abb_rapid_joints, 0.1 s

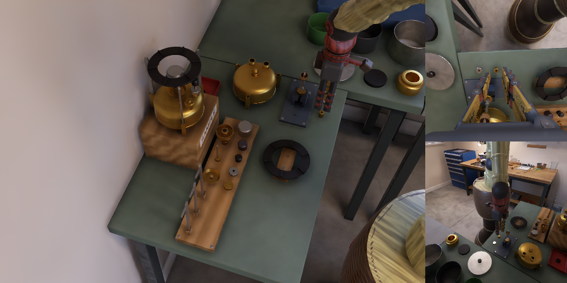R joints 27 14 37 95 0 35 -52, 502 -234 74, -1 0 -100, -43 90 1, 29. Torso joints 266. Camera 83 616 1162, 41 -40 -82, -71 -70 -2
MoveAbsJ [26.5,14.5,36.6,94.6,0.2,34.6,-52.2], vmax, fine, tool0;
g_MoveTo 29.3;
Set_torso [265.8];

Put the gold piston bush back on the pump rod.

MoveAbsJ [26.5,14.8,37.0,94.5,0.1,33.6,-52.1], vmax, fine, tool0;
